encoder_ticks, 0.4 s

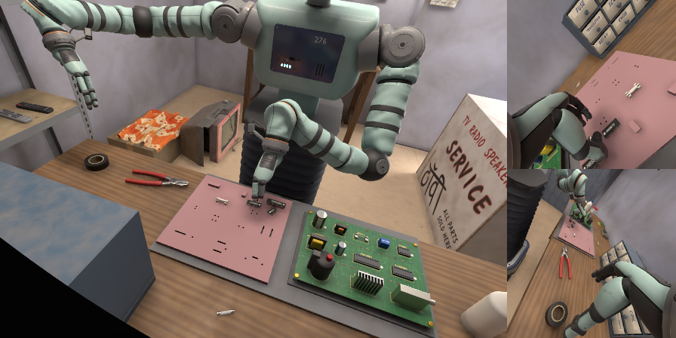R joints 2 80 18 88 144 -102 -31, 400 -501 201, -1 0 -100, 51 86 0, 81, tips 13 -10 103, 18 89 104, 3 90 105. L joints 39 12 -51 114 47 -134 113, 413 -6 62, 0 1 -100, -100 -3 0, 16, tips 14 -19 91, 14 -58 91, 5 -37 62. Torso joints 222. Camera 888 86 525, -76 -18 -62, -32 94 11
2075,2962,2254,3051,3686,893,1698,81,13,-10,103,18,89,104,3,90,105,2492,2181,1466,3350,2582,525,3330,16,14,-19,91,14,-58,91,5,-37,62,222

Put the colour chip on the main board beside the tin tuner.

2075,2962,2254,3050,3686,893,1697,81,13,-10,103,18,89,104,3,90,105,2497,2186,1436,3319,2549,582,3326,14,14,-20,91,14,-57,91,5,-37,63,222
